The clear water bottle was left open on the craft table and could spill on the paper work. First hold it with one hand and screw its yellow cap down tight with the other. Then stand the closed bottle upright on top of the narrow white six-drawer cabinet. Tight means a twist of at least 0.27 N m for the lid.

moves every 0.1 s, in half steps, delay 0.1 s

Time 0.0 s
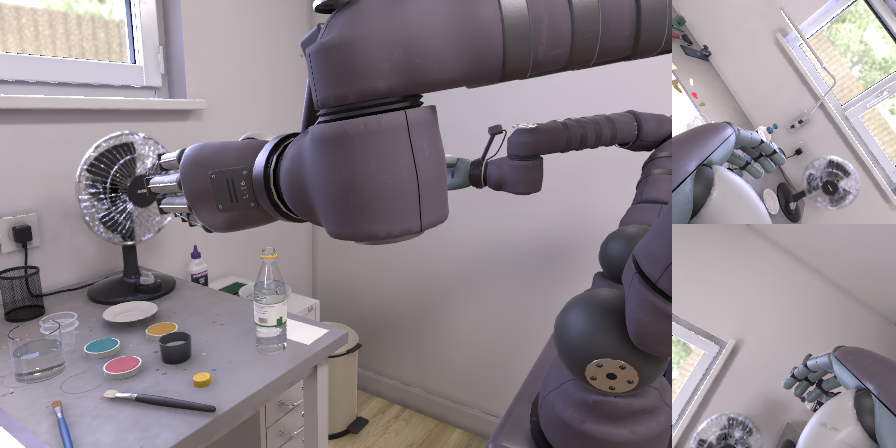C513 R534530516401493485485514598114t515476637i521609641m504609641r487610636l472611618e679514511 L473514375492505600599485508114t515524637i521391641m504391641r487390636l472389618e590488333

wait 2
Li501500500r500512501l500503502
Li502500500m501500500r501549491l498528508
Li502500500m502500500r502570464l501567494
Lr503556438l505573459
Li501500500r502525453l506540441
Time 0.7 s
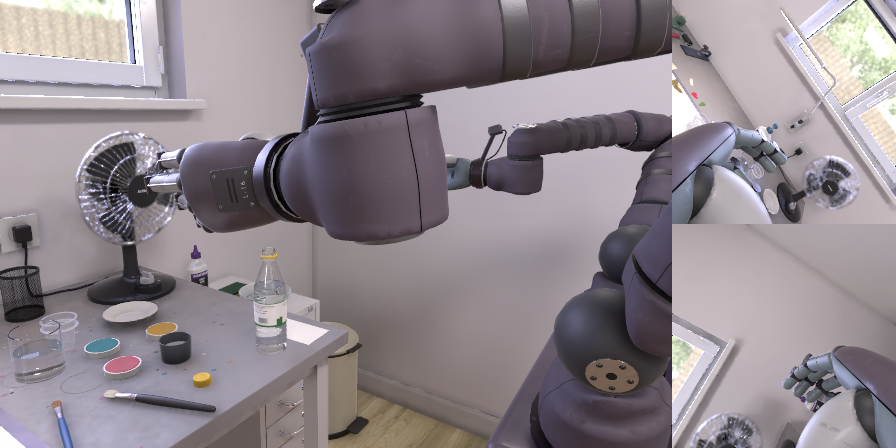C513 R534530516401493486485514598114t515476637i521609641m504609641r487610636l472611618e679514511 L473514375492505600599485508114t515525637i523391641m505391641r489456610l472446619e590488333

Lr502505480l504509459
Lr501500492l502498483
Rt500501500i500499500m500499500r500499500l500499500 Lt500499500i500501500m500501500r500499494l501499494
R496502497501500497500t500504502i500495500m500490500r500495500l500496502 L497506508496500500500t500489502i500512500m500512500
R492506493503500492500t500508502m500495500l501492502 L491518518489502501500t500486502
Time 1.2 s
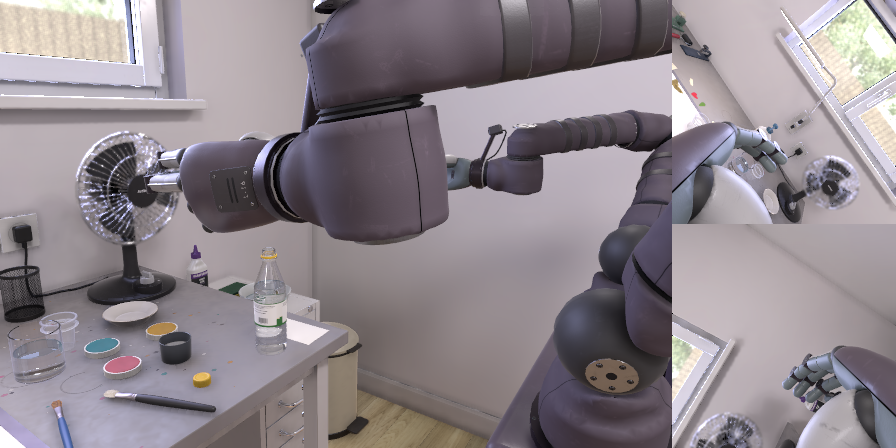C513 R534530516401493486485514598114t515477638i521608641m504608641r487609636l472610619e679514511 L473514375492505600599485508114t515524637i524392641m506392641r491468571l478468564e590488333

R482514486507500486500i500495500m500495500r500495500 L481536535478504501500t500485502i500511500m500512500
R472524478511498477500t500505501i500495500m500497500r500495500 L474554552466506503500i500512500m500512500
R462530471513496472500t500500501i500499500m500499500 L467566566460508504500i500512500m500512500
R459536469512496470500t500510503i500495501m500497500r500497500 L464570570456510505500i500512500m500512500
R455538466512496470500t500501500i500498500m500499500 L463572571456510505500t500495498i500505500m500505500
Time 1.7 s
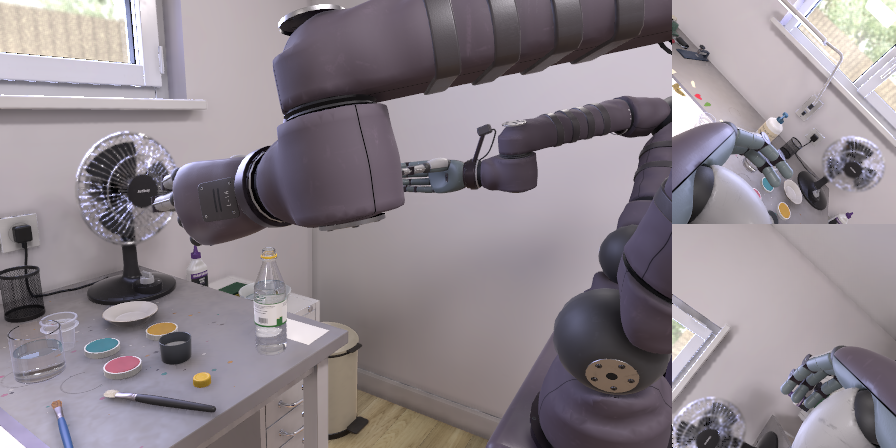C513 R529535512402509484485509598102t515484640i521602641m504601641r488601636l473602621e673505506 L469525385496526597599489507077t515506641i524414641m506414641r491468570l478468563e584485336

R452542465511494468500t500509502i500493500m500496500 L464572568456512505500t500491499i500505500m500505500
R447546463511492468500t500520503i500487500m500493499e415432452 L464572568456512505500t500493500i500501500m501500500
R444552460510490471500t500499500i500499500m500499500e405432443 L464570568456514505500t500492501i500508499m500507499r500500498l500500498
R441554459508486474500t500488496i500507499m500504500 L464570568457514507500t500497500i500501500m500501500r500500499l500501500
R439558460505484478500t500484496 L463570566457516507500t500490499i499506499m500506499r500500499l500500499
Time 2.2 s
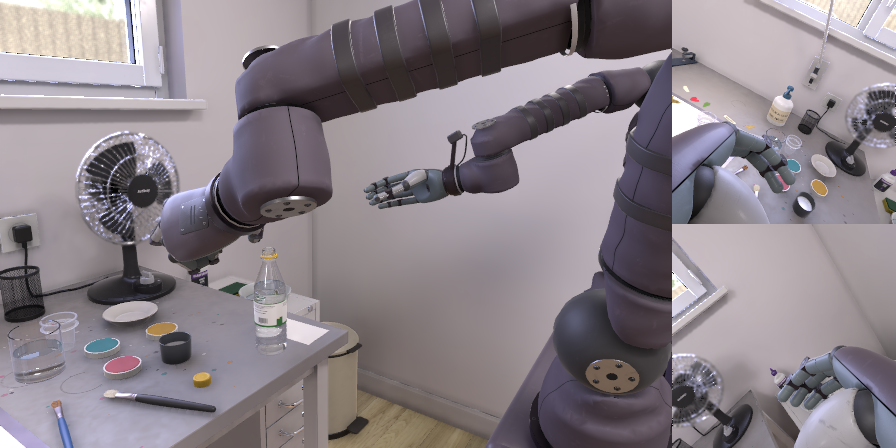C513 R517547504407532481481505598084t515495643i521593641m504596640r488600636l473602620e655489496 L461543400504556583600494500058t515496640i524423640m506422640r491468569l478468562e571482342

R438558463504484480500i500504500m500502500 L464570564458516509500t500501499i500497500m500498500r500500501l500500501
R439558465504482485500 L464570564460516508500
R439560465501482488500 L466570563460516508500
R439564465498480492500 L465570561458518509500
R440566466498478496500 L465570561459518511500
